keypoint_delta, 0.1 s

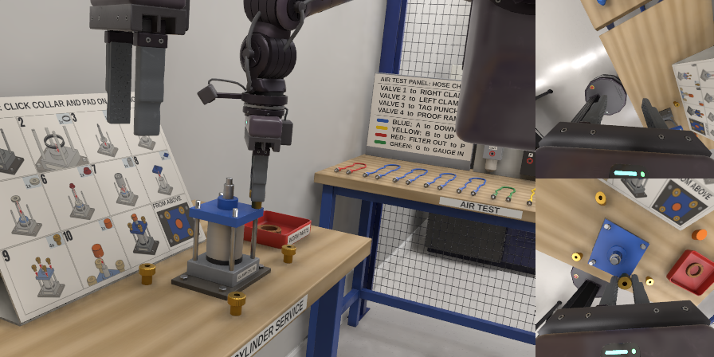R 0 215 883, 0 100 0, -9 0 100, 24. L -117 66 520, 0 100 0, -54 0 84, 62. Base. Camera 358, 2 21 98, 100 -8 0

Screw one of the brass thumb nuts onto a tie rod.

R500500500498499523504499477 L500500500500500500500500500 B500500500
